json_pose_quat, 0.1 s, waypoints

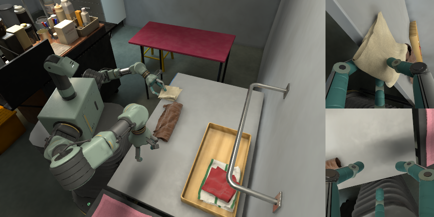R 378 -171 959, 0 0 -100, -91 -41 0, 69, tips 0 -43 146, 37 21 146, -37 21 147. L 411 410 780, 73 -51 -45, 44 -15 88, 34, tips 0 24 146, 22 -13 147, -21 -12 146. Base. Camera 547 -664 1769, -9 68 -73, 100 9 -4
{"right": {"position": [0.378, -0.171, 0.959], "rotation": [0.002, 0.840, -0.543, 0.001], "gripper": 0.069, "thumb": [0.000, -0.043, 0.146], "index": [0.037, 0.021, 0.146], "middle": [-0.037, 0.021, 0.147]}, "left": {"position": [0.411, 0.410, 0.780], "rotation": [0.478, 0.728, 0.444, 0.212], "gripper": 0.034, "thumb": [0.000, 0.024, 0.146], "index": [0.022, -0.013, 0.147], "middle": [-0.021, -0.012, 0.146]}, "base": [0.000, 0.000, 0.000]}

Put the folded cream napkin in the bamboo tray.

{"right": {"rotation": [0.002, 0.841, -0.542, 0.002], "middle": [-0.037, 0.022, 0.147]}, "left": {"position": [0.411, 0.411, 0.785], "gripper": 0.022, "thumb": [0.000, 0.017, 0.146], "index": [0.016, -0.009, 0.147], "middle": [-0.016, -0.010, 0.146]}, "base": [0.000, 0.000, 0.001]}
